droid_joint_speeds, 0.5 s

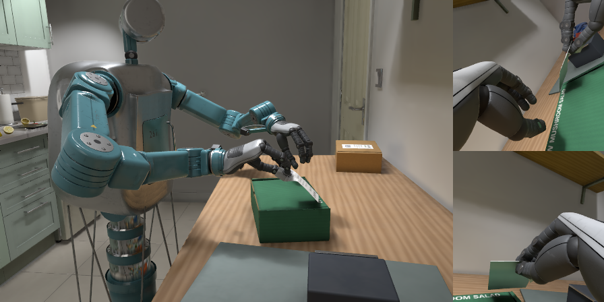R joints 63 60 -88 131 -36 -77 130, 535 -219 1016, 83 24 -50, 55 -42 72, 0, tips 15 39 124, 21 48 125, 4 52 125. L joints 64 19 -62 96 38 -40 22, 570 -77 997, 34 -41 -85, -54 65 -53, 26, tips 15 -26 125, 21 -67 125, 4 -67 125. Torso joints 294. Base. Camera 561 -1006 1230, -20 96 -21, 98 19 -4

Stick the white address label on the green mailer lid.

[0.05, 0.08, -0.14, -0.03, -0.41, 0.68, 0.23, 1.00, 0.002, 0.004, -0.002, 0.000, -0.001, -0.002, 0.000, -0.001, -0.002, 0.00, 0.00, 0.00, 0.00, 0.00, -0.01, 0.00, 0.73, 0.000, 0.000, 0.000, 0.000, 0.000, 0.000, 0.000, 0.000, 0.000, -0.002, 0.000, 0.000, 0.000]
